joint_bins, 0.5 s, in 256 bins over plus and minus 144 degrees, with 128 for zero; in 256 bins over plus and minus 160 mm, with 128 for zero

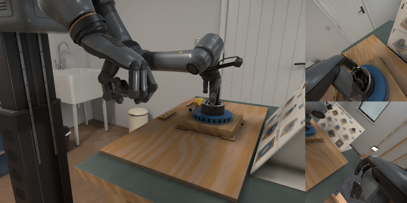R joints 81 86 -99 123 -131 41 -112, 482 -203 204, 1 0 -100, 99 16 0, 9, tips 17 29 107, 25 64 109, 6 44 75, -13 40 67. L joints 27 3 -18 70 -23 -110 112, 574 242 109, 1 2 -100, 10 -99 -2, 89, tips 17 6 123, 28 -98 126, 6 -102 125, -13 -40 67. Torso joints 858. Base. Camera 690 -535 319, -41 87 -27, 91 42 0

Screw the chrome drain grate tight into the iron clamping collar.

128 128 128 128 128 128 128 24 128 128 128 128 128 128 128 128 128 128 128 128 121 134 123 139 130 136 114 168 129 107 128 127 137 130 128 138 129 128 128 126 128 128 128 128
